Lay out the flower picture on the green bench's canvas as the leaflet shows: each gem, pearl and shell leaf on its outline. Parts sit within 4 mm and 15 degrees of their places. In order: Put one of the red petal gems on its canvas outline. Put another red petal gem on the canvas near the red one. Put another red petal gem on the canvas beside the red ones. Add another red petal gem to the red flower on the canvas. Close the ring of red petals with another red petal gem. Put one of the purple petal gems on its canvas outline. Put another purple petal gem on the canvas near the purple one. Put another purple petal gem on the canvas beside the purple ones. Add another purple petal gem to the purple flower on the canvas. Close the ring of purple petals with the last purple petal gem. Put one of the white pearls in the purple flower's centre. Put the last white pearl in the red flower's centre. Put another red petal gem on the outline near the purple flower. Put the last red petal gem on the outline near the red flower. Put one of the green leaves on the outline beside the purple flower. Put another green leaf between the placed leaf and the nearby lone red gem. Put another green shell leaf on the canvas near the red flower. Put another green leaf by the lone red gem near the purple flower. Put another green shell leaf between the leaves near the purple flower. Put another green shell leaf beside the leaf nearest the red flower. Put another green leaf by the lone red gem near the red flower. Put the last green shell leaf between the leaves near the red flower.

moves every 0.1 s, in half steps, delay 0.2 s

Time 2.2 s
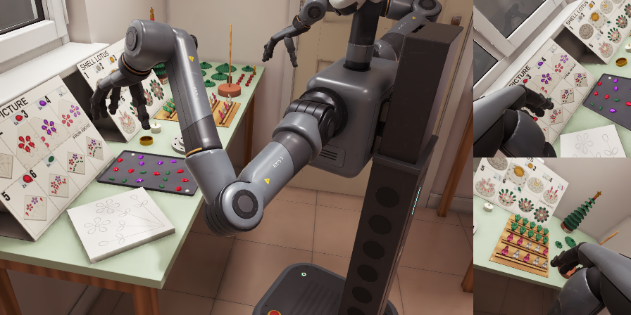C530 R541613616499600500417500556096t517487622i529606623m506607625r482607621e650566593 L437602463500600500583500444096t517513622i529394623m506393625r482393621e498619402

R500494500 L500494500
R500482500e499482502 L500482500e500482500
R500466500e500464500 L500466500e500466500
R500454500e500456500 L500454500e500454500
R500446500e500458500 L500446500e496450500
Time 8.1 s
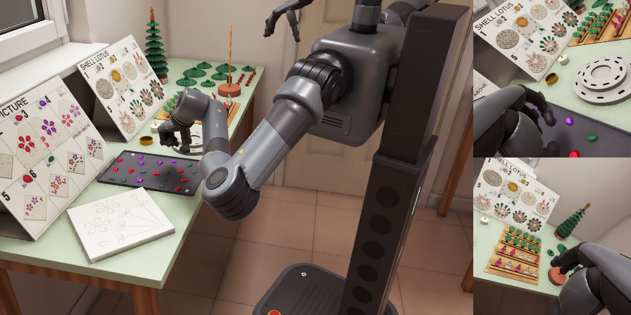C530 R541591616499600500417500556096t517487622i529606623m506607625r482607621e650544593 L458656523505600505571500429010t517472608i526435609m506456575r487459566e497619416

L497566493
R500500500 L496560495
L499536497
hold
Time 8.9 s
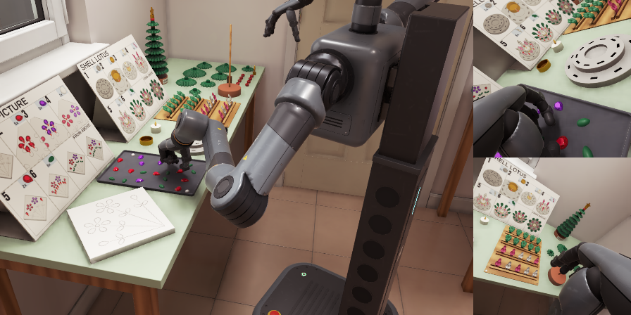C530 R541591616499600500417500556096t517487622i529606623m506607625r482607621e650544593 L457671521505600505571500429010t517472608i526435609m506456575r487459566e501623416

L502532501
L500524500500496500500
L501518498
L501520498
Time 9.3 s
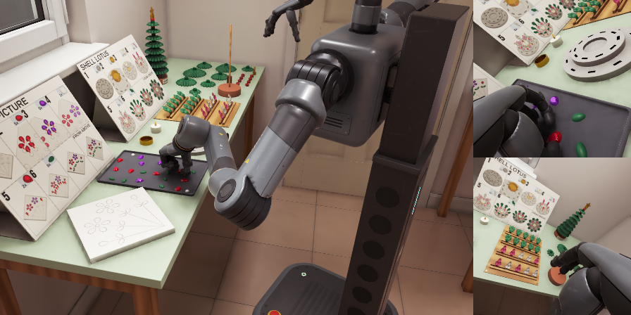C530 R541591616499600500417500556096t517487622i529606623m506607625r482607621e650544593 L458676521505600505572500431010t517472607i526435609m506456575r487459566e503626416

Li500500501
hold
Lt500502502
Lt500502503
Li500499502
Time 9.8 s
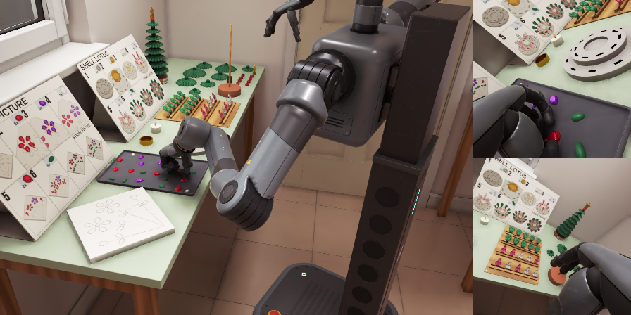C530 R541591616499600500417499556096t517487622i529606623m506607625r482607621e650544593 L458676521504600506573501432009t517472606i526435608m506456575r487459566e504626417

L505510496
L508504495t500502503
L507504497t499503503
hold
Lt500504502
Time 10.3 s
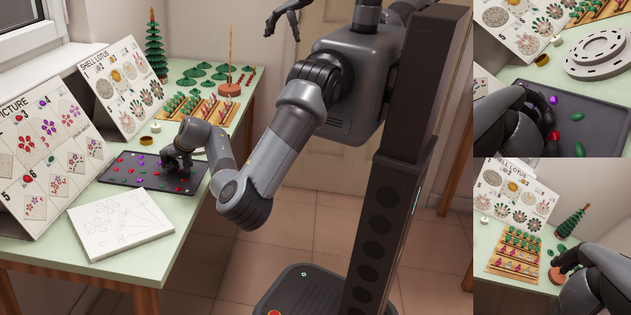C530 R541591616499600500417500556096t517487622i529606623m506607625r482607621e650544593 L458676521504600505573500432009t517471607i526435609m506456575r487459566e504626416

Lt500504502
Lt500500501i500503500
Lt500496500i499506500
hold
Li499506500
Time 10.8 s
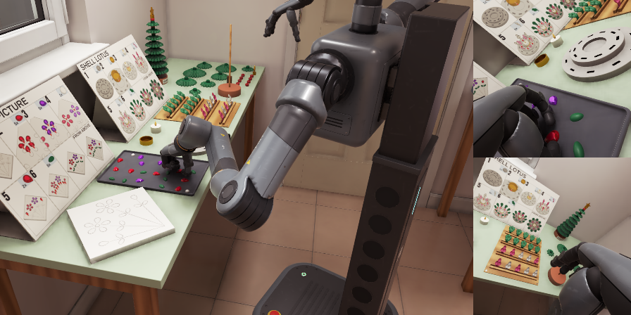C530 R541591616499600500417500556096t517487622i529606623m506607625r482607621e650544593 L459675521504600505573500432009t517472608i526435610m506456575r487459566e504626416

Li499506500
Li499506500
Lt501501499i500502498m500500499
Lt501498498i500503497m500500497r500500497
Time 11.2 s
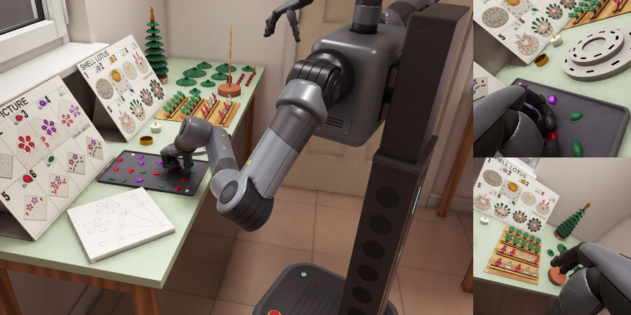C530 R541591616499600500417500556096t517487622i529606623m506607625r482607621e650544593 L459675521504600505573500432003t517469608i525441610m506456575r487459566e504626416

hold
Lt501496499i500505498m500500497r500500497
Lm500500497r500500497
hold
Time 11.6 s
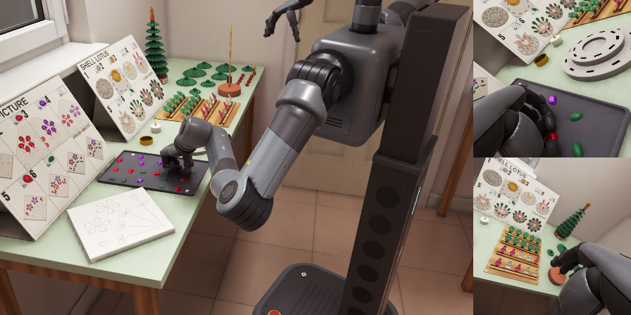C530 R541591616499600500417500556096t517487622i529606623m506607625r482607621e650544593 L459676521505600505573500432004t517470607i525442609m506456573r487459564e504626416

Lm500500497r500500497
hold
L501502498m500500497r500499497
L501498498
